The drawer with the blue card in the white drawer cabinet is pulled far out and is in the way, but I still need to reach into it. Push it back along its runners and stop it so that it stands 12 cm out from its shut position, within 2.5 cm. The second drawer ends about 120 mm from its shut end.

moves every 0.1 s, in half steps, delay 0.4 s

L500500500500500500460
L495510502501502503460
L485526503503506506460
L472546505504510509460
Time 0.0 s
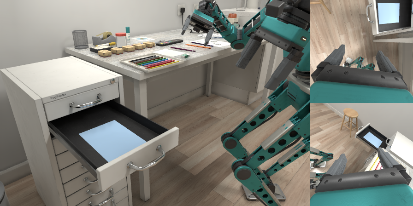C526 R542547492466551421410457510094e612562565 L562551381459591504463479591094e636501327

L459560508507512513460
L451574510509514514460
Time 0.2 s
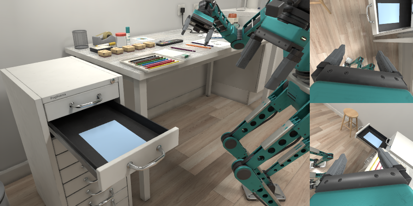C526 R542547492466551421410457510094e612562565 L561552382458591505464479591092e636501327

L447584510508514515460
L441588512509514516460
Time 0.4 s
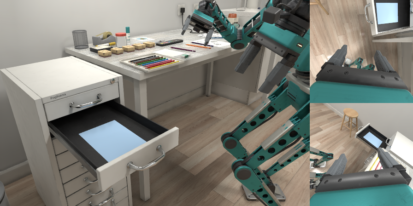C526 R542547492466551421410457510094e612562565 L559555382457590507467477591078e636501327

L441588513509514516460
L441588513508514515462
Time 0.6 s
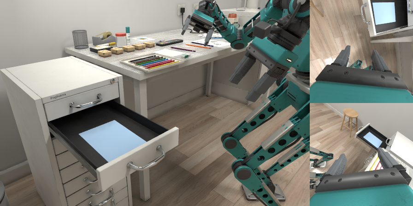C526 R542547492466551421410457510094e612562565 L555562383453587512472473592060e634503326

L440588515508514515500
L439586517508514515500
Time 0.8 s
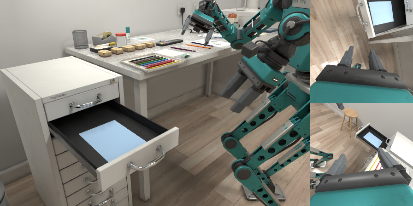C526 R542547492466551421410457510094e612562565 L547574384448583519481467592038e629513326

L437584520509514516500
L438576521509514516500
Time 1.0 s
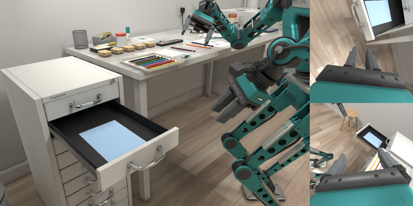C526 R542547492466551421410457510094e612562565 L540584386444580524488464592020e626523327

L444564524507514517500
L453550524508514515500
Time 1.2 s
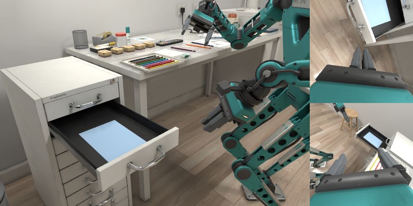C526 R542547492466551421410457510094e612562565 L534593388442576529495460592002e623532330

L462536525509512514500
L468524521505510512500
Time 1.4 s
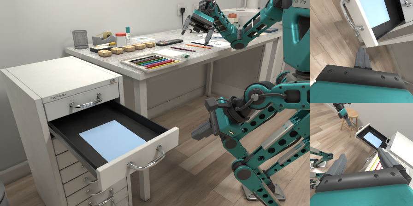C526 R542547492466551421410457510094e612562565 L529600390440572534500458591000e622537332

L477514517504508509500
L488506509
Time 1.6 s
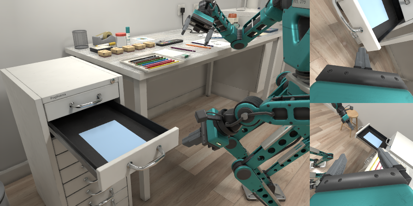C526 R542547492466551421410457510094e612562565 L523607393437567539508455589000e618544335

L495502504
hold
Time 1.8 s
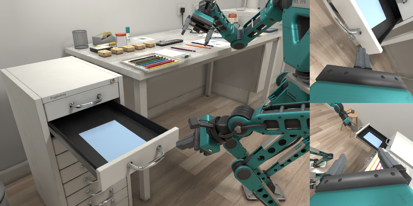C526 R542547492466551421410457510094e612562565 L519611395436563544514453587000e615547338

hold
hold
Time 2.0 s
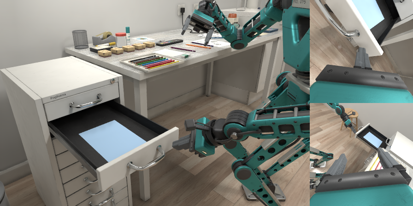C526 R542547492466551421410457510094e612562565 L517612397435560547518453586000e612549340

L494500506
L488500514501500503500
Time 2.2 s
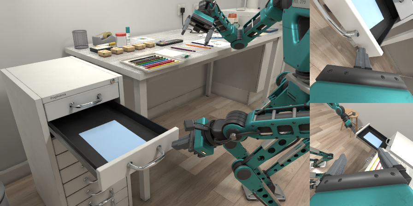C526 R542547492466551421410457510094e612562565 L517612397435561547518453586000e612549340

L482498517
L480498521
L470498529
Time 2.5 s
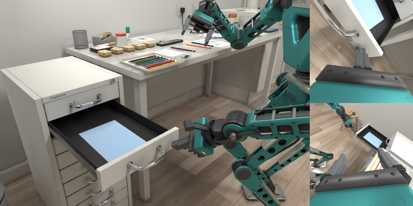C526 R542547492466551421410457510094e612562565 L516612398436561547518453586000e612549340

L463498539502498501500
L454498548503498504500
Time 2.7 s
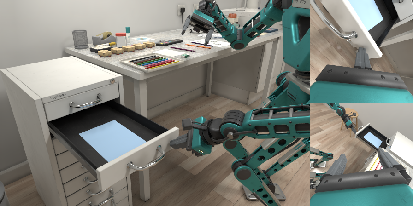C526 R542547492466551421410457510094e612562565 L515612399435560547518453586000e611550341

L448498554503498504500
L447498556
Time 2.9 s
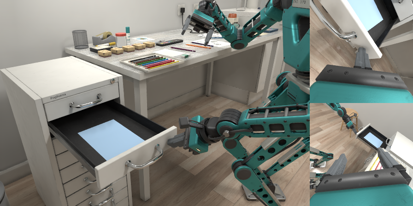C526 R542547492466551421410457510094e612562565 L512612402435560547518453586000e608553344

L447498556503498504500
L447498556503498504500
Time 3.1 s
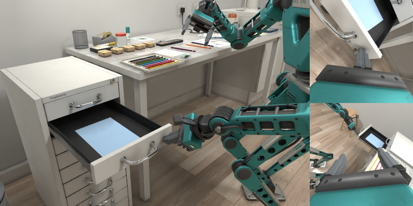C526 R542547492466551421410457510094e612562565 L507612407434559547518452586000e605556348

L447498556
L448498554504498502500
